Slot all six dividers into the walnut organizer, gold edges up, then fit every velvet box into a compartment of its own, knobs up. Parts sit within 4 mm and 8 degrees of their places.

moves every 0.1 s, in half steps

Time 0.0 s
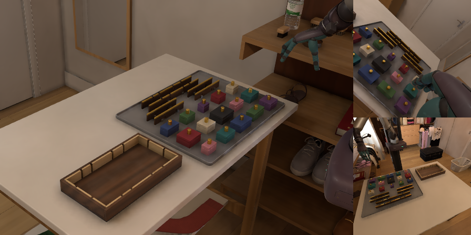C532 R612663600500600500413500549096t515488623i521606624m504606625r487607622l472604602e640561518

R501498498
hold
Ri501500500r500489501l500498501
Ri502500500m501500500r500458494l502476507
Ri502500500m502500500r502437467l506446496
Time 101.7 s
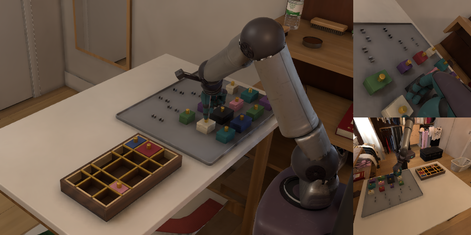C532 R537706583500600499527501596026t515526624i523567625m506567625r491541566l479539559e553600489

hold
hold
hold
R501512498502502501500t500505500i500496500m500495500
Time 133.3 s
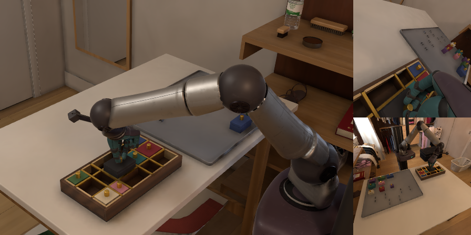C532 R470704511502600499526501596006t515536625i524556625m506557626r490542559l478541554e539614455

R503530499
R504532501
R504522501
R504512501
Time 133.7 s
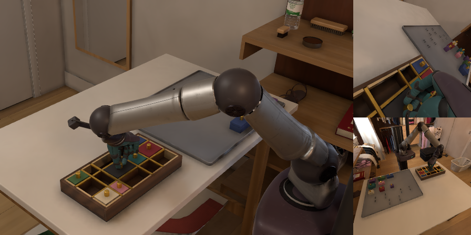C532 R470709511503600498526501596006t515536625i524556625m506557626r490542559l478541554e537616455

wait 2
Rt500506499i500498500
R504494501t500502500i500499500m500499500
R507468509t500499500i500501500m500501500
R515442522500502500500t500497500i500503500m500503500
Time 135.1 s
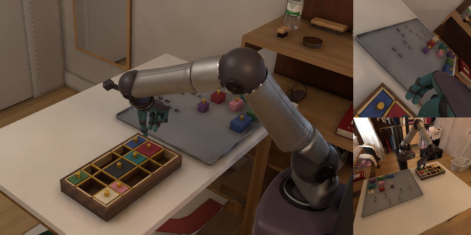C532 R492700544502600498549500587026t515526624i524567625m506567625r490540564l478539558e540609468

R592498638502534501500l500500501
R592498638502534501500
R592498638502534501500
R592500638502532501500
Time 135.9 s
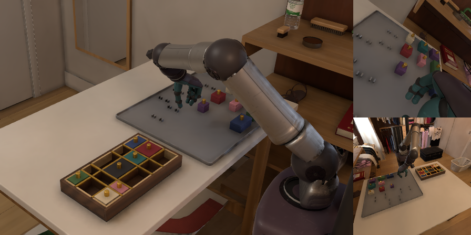C532 R520700589500600499577501563026t515526624i524567625m506567625r490540566l478539559e535616494

R590506635504530501500
R586516630502526501500
R571532605502518501500
R554544576
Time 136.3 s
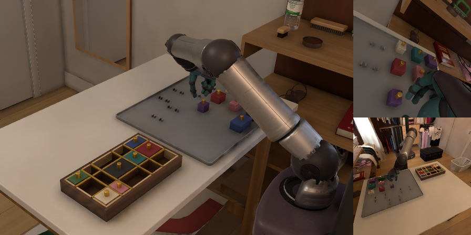C532 R533702610500600500586500551026t515526624i524567625m506567625r490540566l478539559e534624512

R532538543
R514522520500502500500
hold
hold
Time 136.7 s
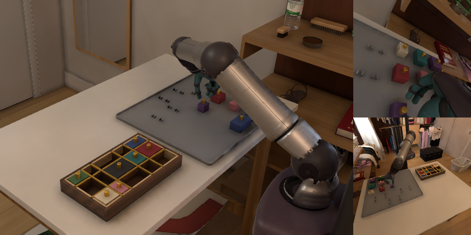C532 R537707615500600500587500549026t515526624i524567625m506567625r490540566l478539559e534627517

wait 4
R501498498
hold
hold
R501512496t500505500i500495500m500495500
R501526496501500503500
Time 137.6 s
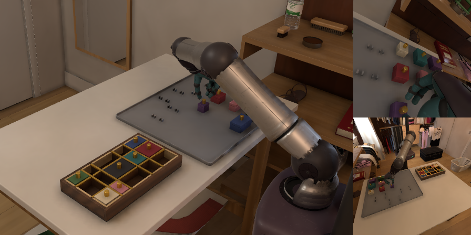C532 R536707615500600500587500549021t515529624i524565626m506565625r490540566l478539559e534628517

R501532496t500505500i500495500m500495500
R503526499t500504500i500495500m500495500
R503516499t500504500i500495500m500495500
Rt500504500i500494500m500495500
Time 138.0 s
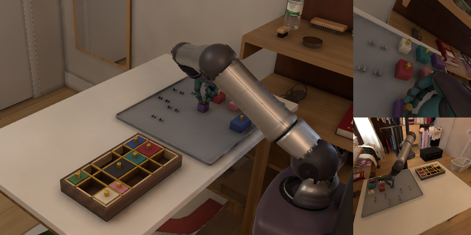C532 R536712615499600500587501549010t515534624i524559626m506559625r490540566l478539559e533629517

Rt500504500i500494500m500495500
Rt500499500i499499500m500495500
Rt501504499i499498499m500498499
Rt501507497i499497498r500500497l501501498
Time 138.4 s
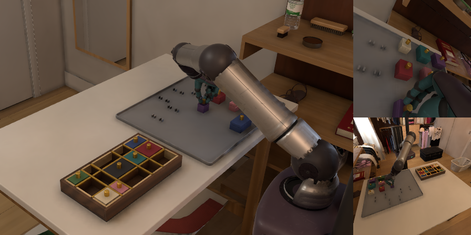C532 R537712615499600500587501549007t515534625i524557626m507556626r490540566l478539559e533629517

Rl501501497
R500494500t500504499i499498499r500500497
R500466500r500501498l500501498
R498432495r500501498
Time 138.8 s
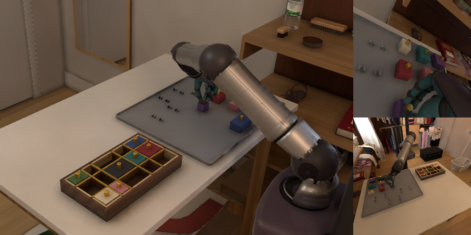C532 R536710615499600500587501549007t515535624i524557625m507557625r490540562l479540556e533629517

R480402472500494500500
R457392442500486500500
R431416408500470500500
R411446384501456498500
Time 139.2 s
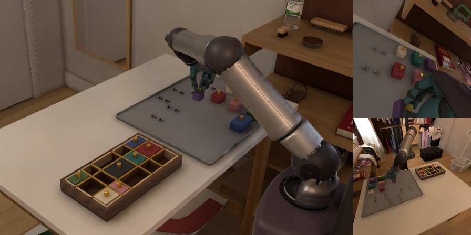C532 R529695606499600500582501557007t515535624i524557625m507557625r490541561l478540555e536620509

R399476369501446498500
R395490364501440498500
R393498363500438500500
R394500361500436500500
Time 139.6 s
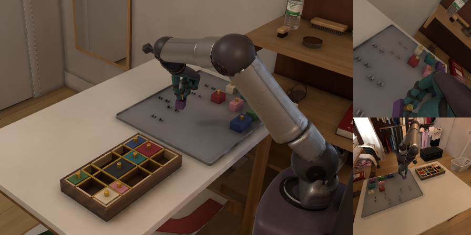C532 R512693584500600501560500580007t515535624i524557625m507557625r490541561l478540555e539611490

R393500363498436499500e540458421
R393498363498436499500
R393498363500436500500
R393500363499436502500
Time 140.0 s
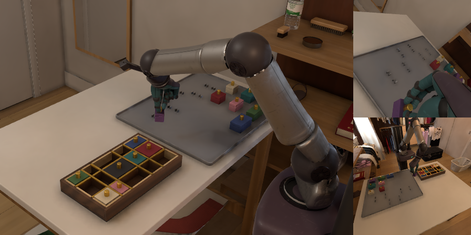C532 R495693563500600501528499596007t515535624i524557625m507557625r490541561l478540555e545605478

R393500363499436502500
R395498364499436502500
R395498364500436500500
R395498364500436500500
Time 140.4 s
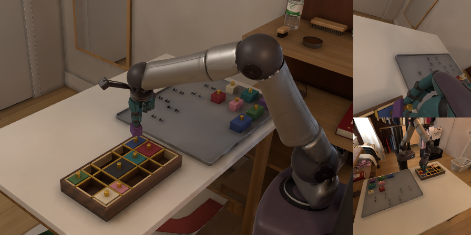C532 R477693541500600501493499600007t515535624i524557625m507557625r490541561l478540555e549602470

R393498363500436500500
R395500364499438502500
R395506364499444502500
R399514369499454502500t500505499r500501499l500500499
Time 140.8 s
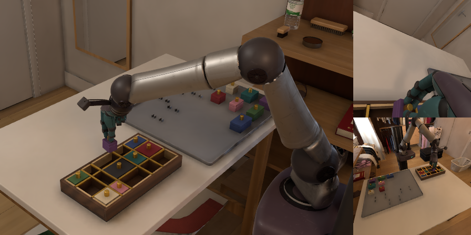C532 R460694519500600500461499592007t515535624i524557625m507557625r490541561l478540555e549603466

R419530393500468500500
R442544423
R470538458m499498499r500500499
R488522481t500504499
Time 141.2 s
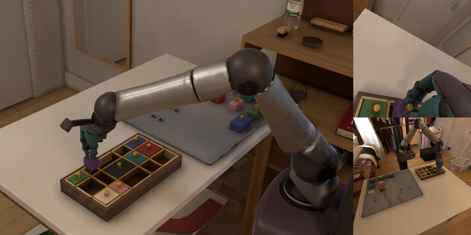C532 R450700507500600501451500587007t515535624i524557625m506557625r490542560l478540554e543608462

Rm500498499
hold
Rr500500501
hold
hold
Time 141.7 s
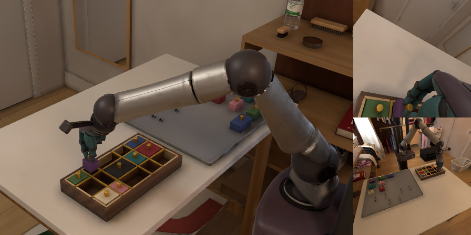C532 R450700506500600500451499587007t515535624i523557625m506557625r490541561l478540554e543608462

hold
R503498503
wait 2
R505502504497498501500
R504506506496496501500
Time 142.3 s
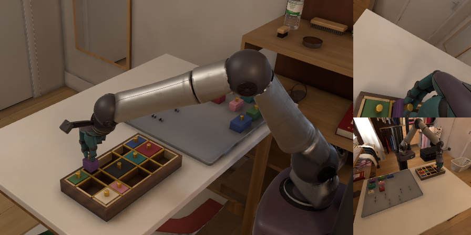C532 R450700507500600500451500587007t515535624i523557625m506557625r490541561l478540554e543608462

R506514506
R504522506
R504520501498498499500
hold
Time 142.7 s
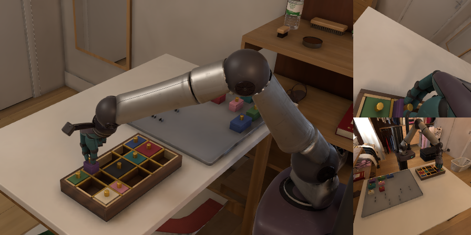C532 R450703507500600498449501586007t515535624i523557625m506557625r490541561l478540554e542609463

hold
hold
hold
R502510501
R502520501
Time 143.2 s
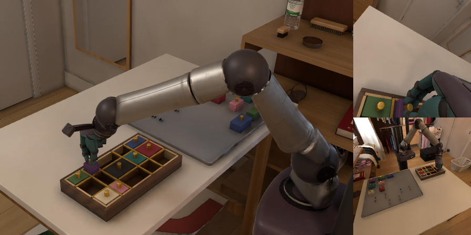C532 R450704507500600498449502586007t515535624i523557625m506557625r490541561l478540554e542609464

R502530501
R500532500
R501524498
hold
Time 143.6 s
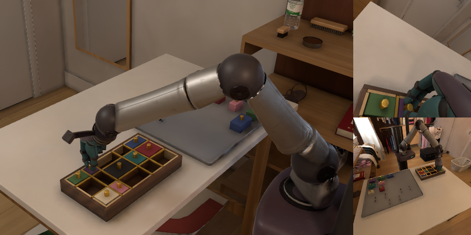C532 R450709507500600498449502586007t515535624i523557625m506557625r490541561l478540554e540611463

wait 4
R504498501t500502500i500499500m500499500
R504492501t501500500i500500501m500500501
R512466508498502499500t500498500i500502500m500502500
R526438517t500496499i500504499m500504499
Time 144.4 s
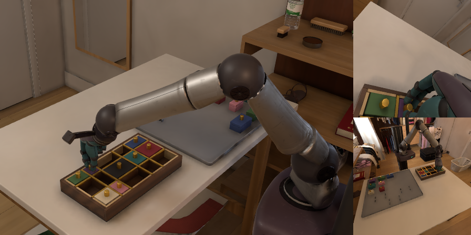C532 R451709507500600498449502586009t515534625i524558626m506558626r490541561l478540554e540611463

R561434543500508500500t500491499i500511499m500510499r500500501l500500501
R599450568500514500500t500493500i500509500r500499503l500500502
R627474587500522500500i500505500
R638488595500526500500r500499503l500500502
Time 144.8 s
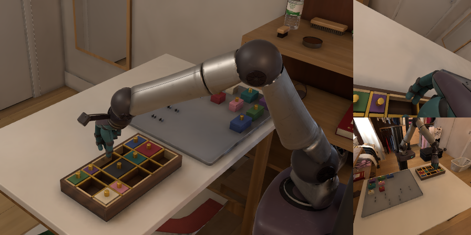C532 R463700516500600498455502589026t515526624i524568625m506567625r490541563l478540556e549603466

R643496599501530498500
R643498599501530498500r500500502l500500502
R645498600501530498500l501499502
R646498598501530498500l501499502
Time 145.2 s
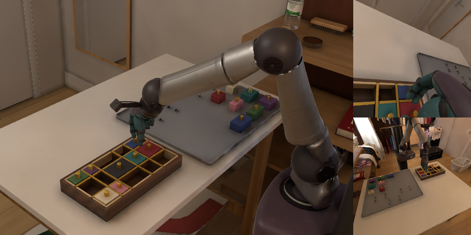C532 R485699531500600498470502595027t515526624i524567625m506568625r490540565l478540558e558597469

R646500598501532498500
R643500599501532498500
R643500599503532499500
R643498599503530499500
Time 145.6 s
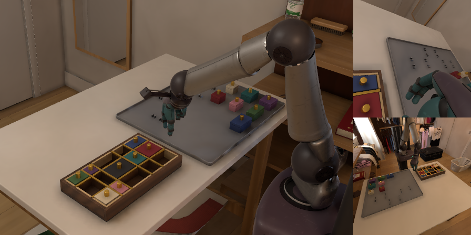C532 R508700547500600498487502599027t515526624i524567625m506568625r490540566l479539559e565594472

R646498598502530501500
R645498600500530500500
R643500599500532500500
R643500599501532498500
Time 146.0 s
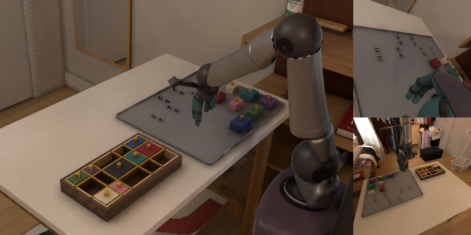C532 R530699563500600498503502600027t515526624i524567625m506568625r490540566l479539559e569592477

R644500597503532499500
R644500597503530499500
R644506597503528499500
R638512595503524499500
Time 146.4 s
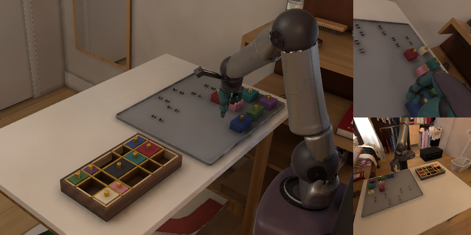C532 R553700579500600499520501598027t515526624i524567625m506568625r490540566l479539559e568593485

R615530578
R584542557500510500500
R549540530500504500500
R524524515
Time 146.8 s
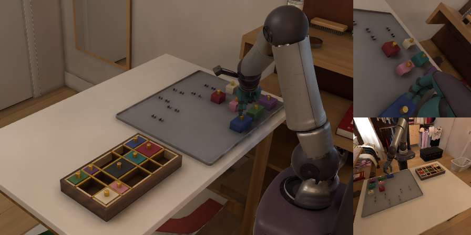C532 R568705589500600499527501596027t515526624i524567625m506568625r490540566l479539559e566595496

hold
hold
hold
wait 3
R501500496
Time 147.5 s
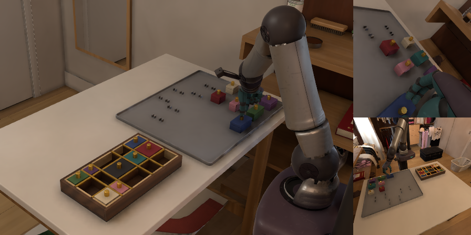C532 R569707590500600499527501596027t515526624i524567625m506568625r490540566l479539559e566595497

hold
hold
R501498498
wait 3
R501514498t500505500i500496500m500495500
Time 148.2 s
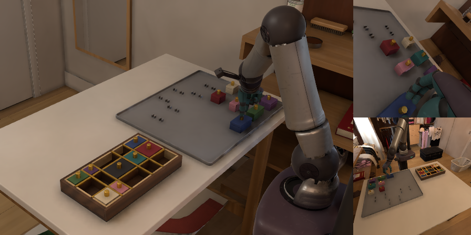C532 R569707590500600499527501596027t515526624i524567625m506568625r490540566l479539559e566595497

R501528498502500501500
R501534498t500505500i500496500m500495500
R500528500t500505500i500496500m500495500
R502516501t500504500i500496500m500495500
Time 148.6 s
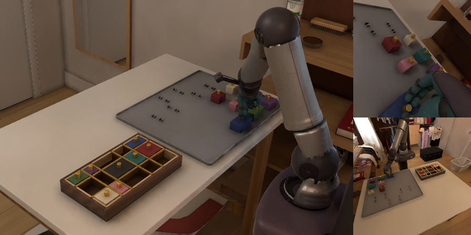C532 R569711590500600500527500596015t515532624i524563625m506561625r490540566l479539559e562597499

Rt500505500i500495500m500495500
Rt500505500i500495500m500495500
Rt500499500i500495500m500498500
Ri500495500m500500499
